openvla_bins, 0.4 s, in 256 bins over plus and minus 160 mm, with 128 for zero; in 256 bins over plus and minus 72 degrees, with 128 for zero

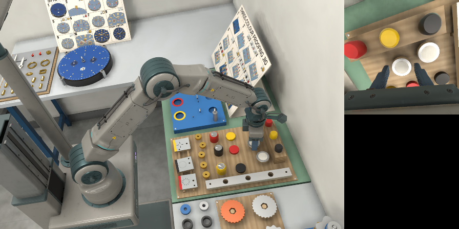R 310 99 1188, 14 64 75, -12 77 -63, 56. Base. Camera 1037, -14 -64 -75

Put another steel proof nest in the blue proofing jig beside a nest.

129 132 133 128 128 128 131 128 128 128
